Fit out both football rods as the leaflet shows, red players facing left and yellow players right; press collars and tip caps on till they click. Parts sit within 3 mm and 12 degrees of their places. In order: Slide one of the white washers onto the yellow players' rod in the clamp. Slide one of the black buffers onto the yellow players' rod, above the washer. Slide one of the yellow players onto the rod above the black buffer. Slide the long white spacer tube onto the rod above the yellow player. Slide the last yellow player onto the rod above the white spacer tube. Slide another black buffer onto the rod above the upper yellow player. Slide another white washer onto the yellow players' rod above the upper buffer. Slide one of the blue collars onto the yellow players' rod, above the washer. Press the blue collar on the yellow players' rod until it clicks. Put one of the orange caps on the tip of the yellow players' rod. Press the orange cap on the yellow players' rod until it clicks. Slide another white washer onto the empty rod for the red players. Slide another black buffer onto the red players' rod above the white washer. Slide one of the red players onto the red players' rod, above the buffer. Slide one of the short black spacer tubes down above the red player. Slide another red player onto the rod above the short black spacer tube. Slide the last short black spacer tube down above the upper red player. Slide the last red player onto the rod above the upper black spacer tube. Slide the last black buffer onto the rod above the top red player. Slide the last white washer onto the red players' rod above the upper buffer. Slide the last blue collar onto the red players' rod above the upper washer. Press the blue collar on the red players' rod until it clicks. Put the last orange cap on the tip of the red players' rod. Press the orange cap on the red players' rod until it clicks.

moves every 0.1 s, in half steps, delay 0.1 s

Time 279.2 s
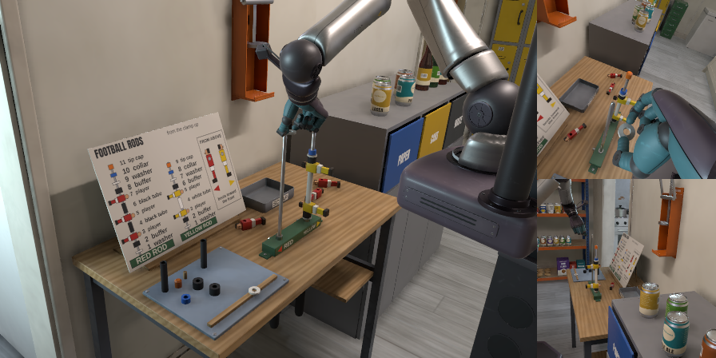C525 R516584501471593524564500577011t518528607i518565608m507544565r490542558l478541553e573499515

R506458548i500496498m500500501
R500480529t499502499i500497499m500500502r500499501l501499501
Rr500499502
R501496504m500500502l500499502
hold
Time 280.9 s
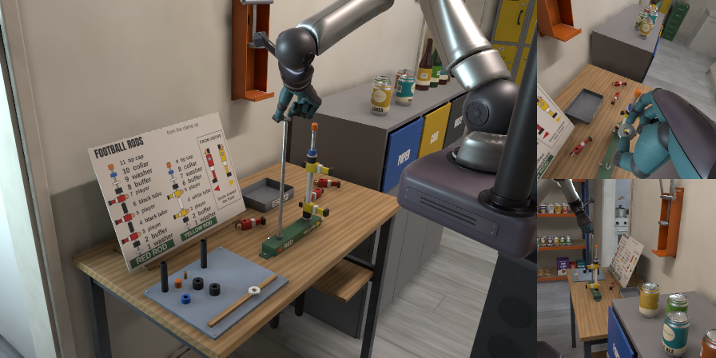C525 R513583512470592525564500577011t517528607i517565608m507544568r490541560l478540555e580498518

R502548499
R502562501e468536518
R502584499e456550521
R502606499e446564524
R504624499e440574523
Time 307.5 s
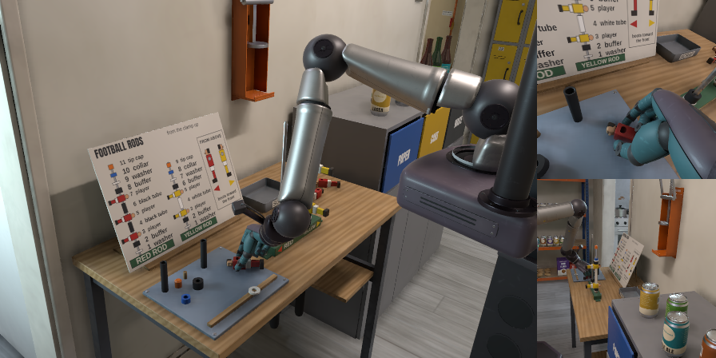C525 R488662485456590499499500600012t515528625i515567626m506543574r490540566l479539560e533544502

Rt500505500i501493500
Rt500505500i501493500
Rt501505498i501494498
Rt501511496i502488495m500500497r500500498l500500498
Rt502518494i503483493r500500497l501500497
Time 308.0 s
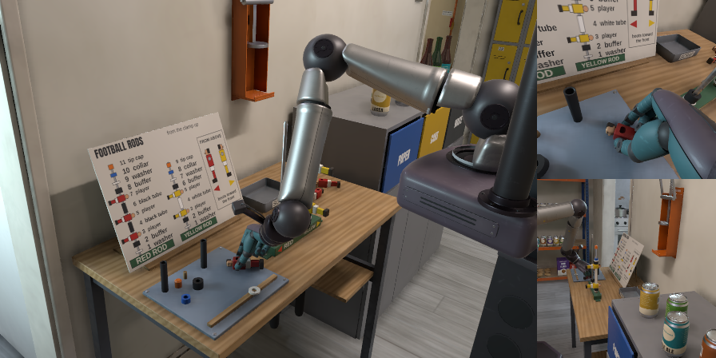C525 R488662485456590499499500600006t515531625i516561626m506544574r490540566l479539560e533544502

Rt502519494i503483494m500500497
R502496499m500500497r500500497l501501497
R504482499500502500500i502483494m500500497r500500497
R508462500500504500500t502517494m500500497l500500498
R517432501501510502500m500500497r500501497l500500498
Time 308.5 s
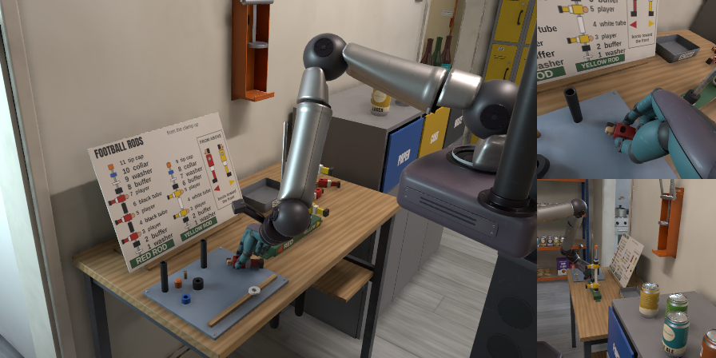C525 R488661485456590499499500600005t515532624i516560626m506544569r490540561l479540555e533544502

R528408502501518504500
R542390502501528504500m500500497r500501497l500501498e530424510
R552382502501534504500e536420510
R559380504501536504500m500500497r500501498l500501498
R562380505501536504500
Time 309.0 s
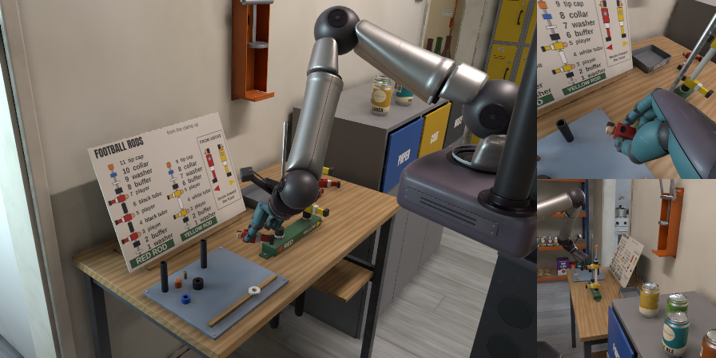C525 R495641485455589507515500599005t515532624i516560626m507544565r490541557l478540552e538530504

R562380507501532504500
R563378509501530502500m500501499r500501499l500501499
R563378511500526500500
R564380513500524500500e583408505
R561380518500522500500e592410503
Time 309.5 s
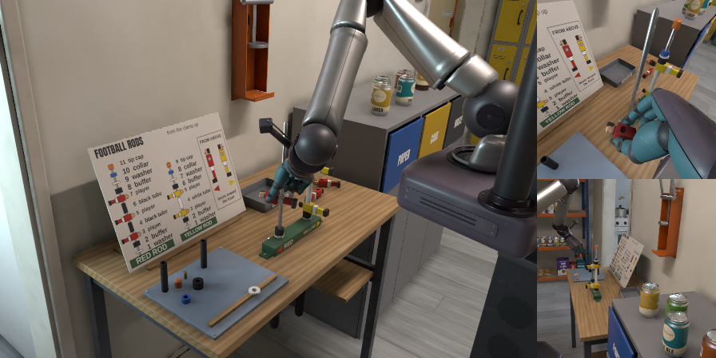C525 R508616487455588517536500593005t515532624i516560626m507545563r490542556l478542551e550511504

R557380523500522500500e602410500
R551378533499524498500e611412495
R543378542499524496500e618418491
R532382555499524496500
R523386564499524496500
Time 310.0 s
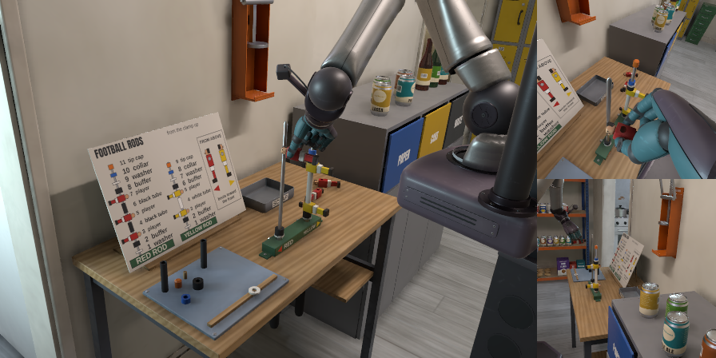C525 R518591493460588524551500586005t515532624i516560626m507545563r490542556l478542551e571492504

R512396571499524496500
R506408571497522497500
R497436561497518497500
R493462548499512498500
R494482529
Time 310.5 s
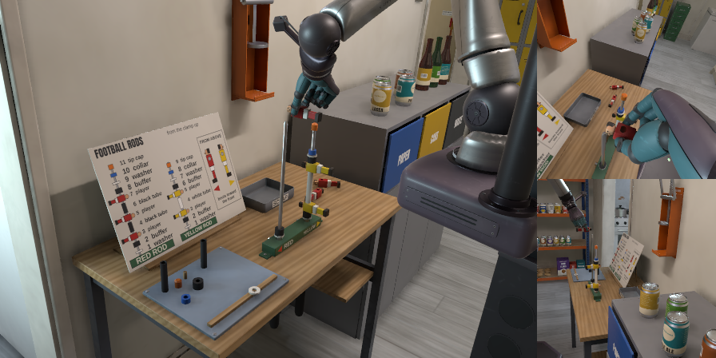C525 R520573507466590527563500577005t515532624i516560626m507545563r490542556l478542551e590483500

hold
hold
hold
hold
R494504502
R484508502499500498500
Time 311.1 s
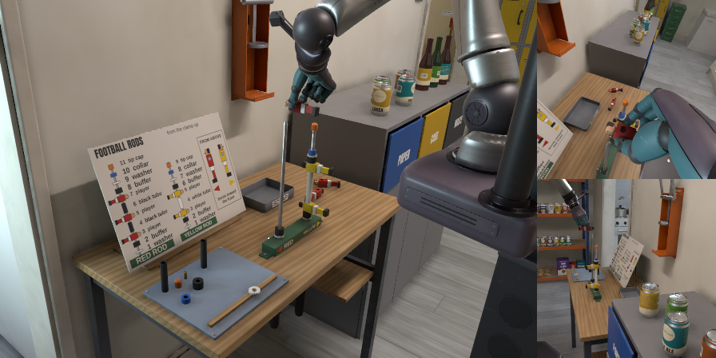C525 R519572510467590529565500576005t515532624i516560626m507545563r490542556l478542551e591483501

R476512505498498499500
R474516505497498497500
R480518504
R490520501
R498522501
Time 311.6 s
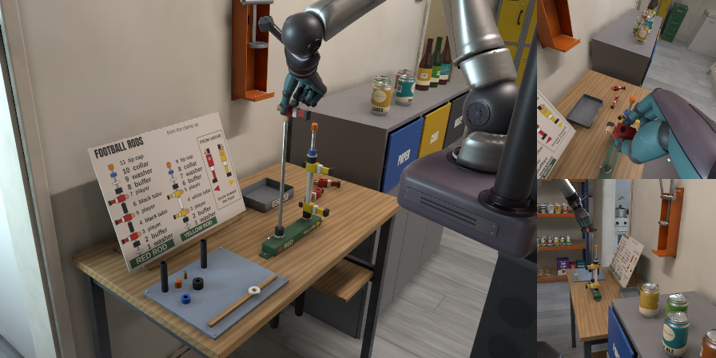C525 R514575511468591527564500577005t515532624i516560626m507545563r490542556l478542551e586486504

R502526499
R502530501
R502534499
R504544499e473524520
R504558499
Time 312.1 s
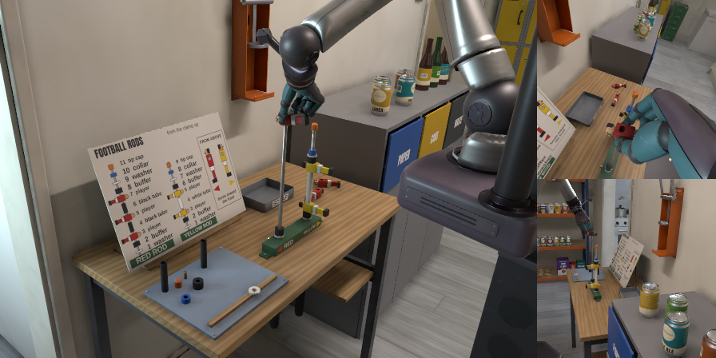C525 R514581511468591527564499577005t515533624i516561626m507545563r490542556l478542551e582489506

R502580499
R500600500
R500614500
R502622499
R502626499t504516495i503482493r500501500e427582529
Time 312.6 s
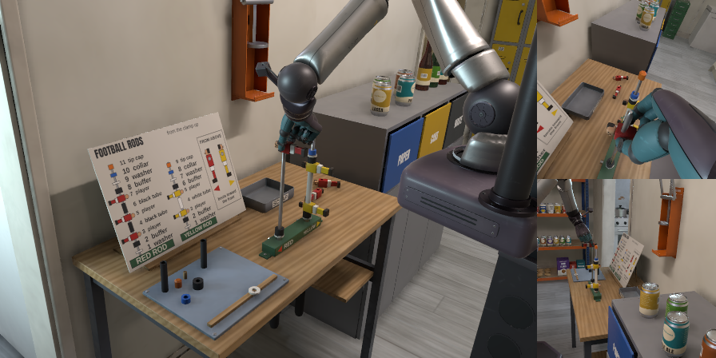C525 R514600511468591527564499577005t514533624i515561626m507545563r490542556l478542551e572497512

R502628499
R502628499
R502626499
R502626499
R500624500
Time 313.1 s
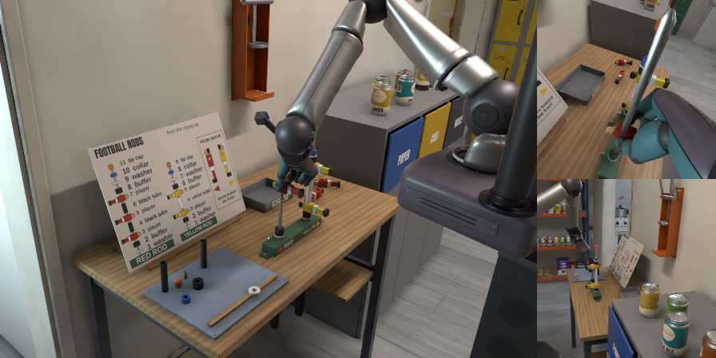C525 R514626511468591527564499577005t515533624i515561626m507545563r490543556l478542551e557515516

R500614500
R500598500e459586503
R502574499
R502550499
hold
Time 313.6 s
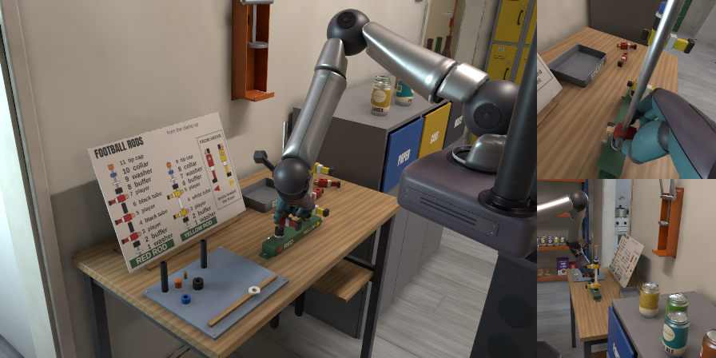C525 R514647511468591527564499577005t515533624i515561626m507545563r490543556l478542551e547532517

R500510500
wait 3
Rt503512496i502486495
Rt501504499i501495499
Rt500499500i500501500
Rt500497500i500503500
